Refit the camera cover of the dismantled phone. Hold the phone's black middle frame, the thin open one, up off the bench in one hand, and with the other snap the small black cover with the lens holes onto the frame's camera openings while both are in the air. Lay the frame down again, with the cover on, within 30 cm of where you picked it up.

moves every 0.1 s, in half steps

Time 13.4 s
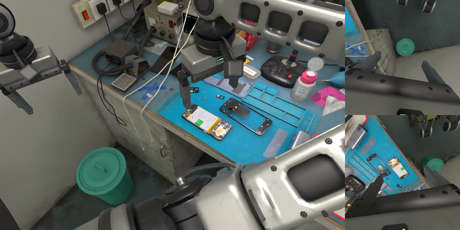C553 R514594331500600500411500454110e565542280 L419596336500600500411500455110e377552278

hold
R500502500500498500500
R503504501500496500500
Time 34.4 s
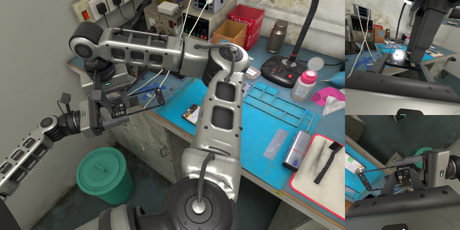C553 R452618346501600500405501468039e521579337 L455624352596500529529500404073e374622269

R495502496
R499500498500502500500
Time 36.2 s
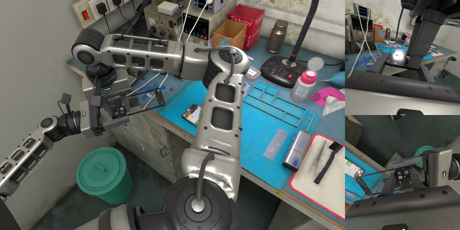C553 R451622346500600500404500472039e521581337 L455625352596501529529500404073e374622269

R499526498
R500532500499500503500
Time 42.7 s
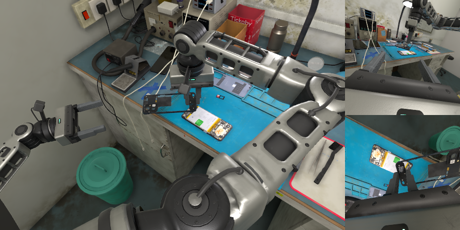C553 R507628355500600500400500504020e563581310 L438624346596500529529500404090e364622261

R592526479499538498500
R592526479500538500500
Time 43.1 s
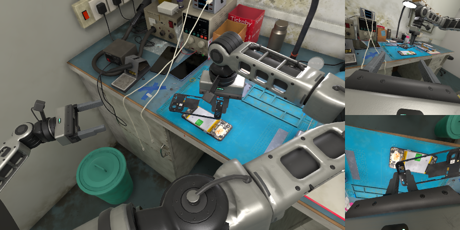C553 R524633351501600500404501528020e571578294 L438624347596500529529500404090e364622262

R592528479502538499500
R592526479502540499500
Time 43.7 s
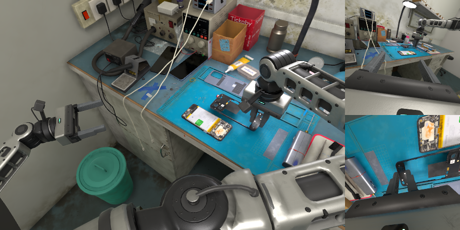C553 R554642344501600500426501567020e576574277 L438624347596500529529500404090e364622262

R529528492500512500500
R512526497
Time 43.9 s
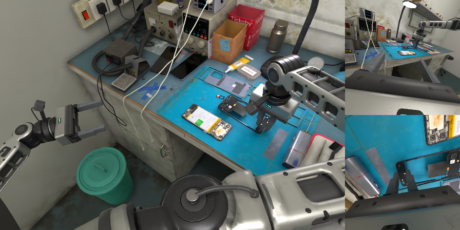C553 R558645343501600500429500571020e577574275 L438624347596500529529500404090e364622262

R504522499500502500500
R501516502
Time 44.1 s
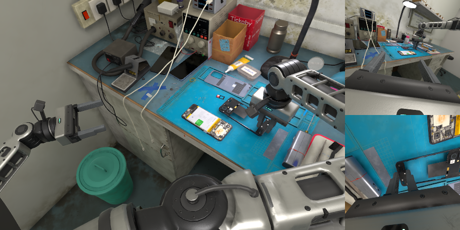C553 R559647343501600500429501571020e577574276 L438624347596500529529500404090e364622262

R498512501
R498506501
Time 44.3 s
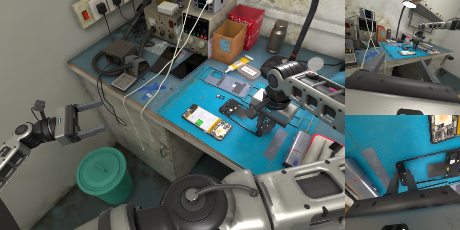C553 R559649343501600500430501571020e577574276 L438624346596500529529500404090e364622262

L500500500
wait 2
R498506501500500500510
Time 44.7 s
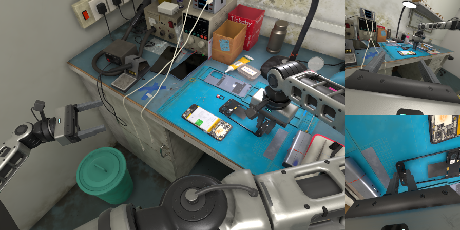C553 R559649343501600500430501571020e577574276 L438624346596500529529500404090e364622262

R498506501502500499509
hold
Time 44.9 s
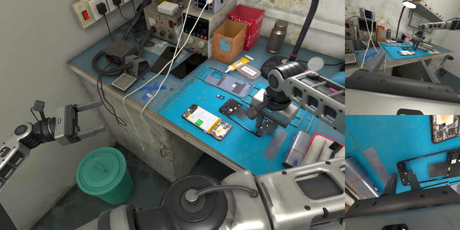C553 R559649343501600500430501571028e577574276 L438624346596500529529500404090e364622262

hold
R497504502
R497500502
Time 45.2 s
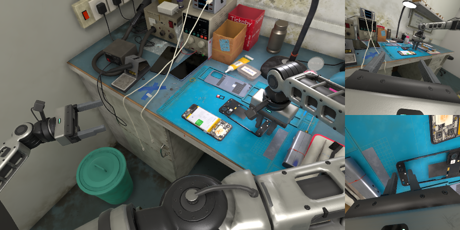C553 R559649343501600500430501571029e577574276 L438624346596500529529500404090e364622262

R497490502e500508500
R498476501
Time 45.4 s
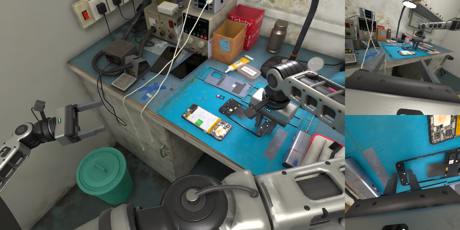C553 R558648343501600500430501571029e577574276 L438624347596500529529500404090e364623262

R500458500500500500500
R500442500
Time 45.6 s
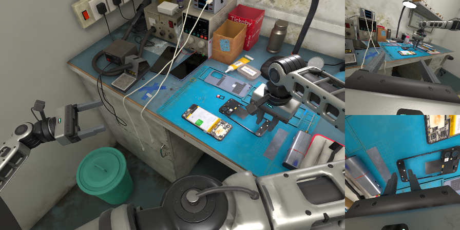C553 R558643343501600500430501571029e577574275 L438624346596500529529500404090e364623262

R500432500
R500428500
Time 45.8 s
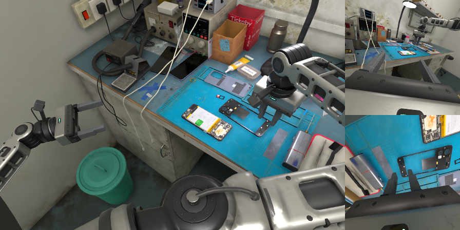C553 R558635343501600500430501571029e577574274 L438624346596500529529500404090e364623262

R500440500
R500460500
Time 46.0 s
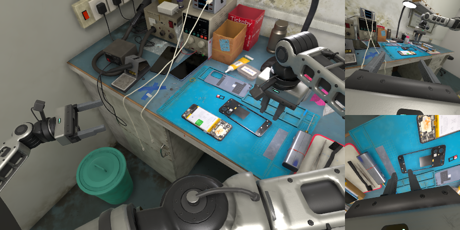C553 R558629343501600500430501571029e577574273 L438624346596500529529500404090e364623262

R500480500
R500490500
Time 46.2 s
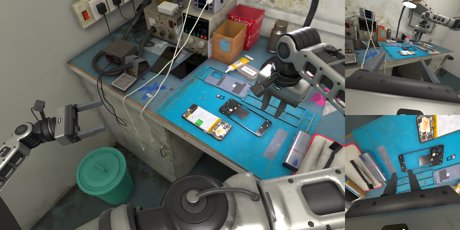C553 R558627343501600500430501571029e577573273 L438624346596500529529500404090e364623262

hold
hold
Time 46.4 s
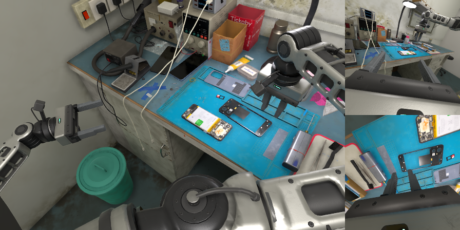C553 R558627343501600500430501571029e577573273 L438624346596500529529500404090e364623262

hold
hold
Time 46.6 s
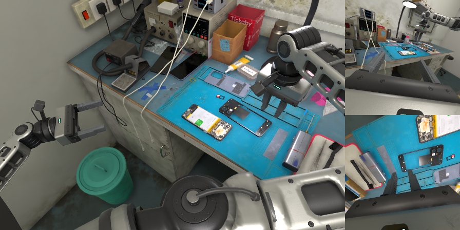C553 R558627343501600500430501571029e577573273 L438624346596500529529500404090e364623262

hold
hold
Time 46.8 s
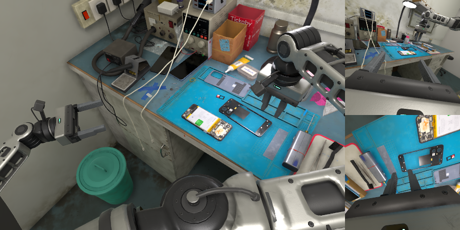C553 R558627343501600500430501571029e577573273 L438624346596500529529500404090e364623262

hold
hold
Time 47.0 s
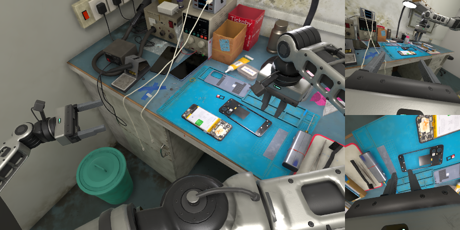C553 R558627343501600500430501571029e577573273 L438624346596500529529500404090e364623262

done
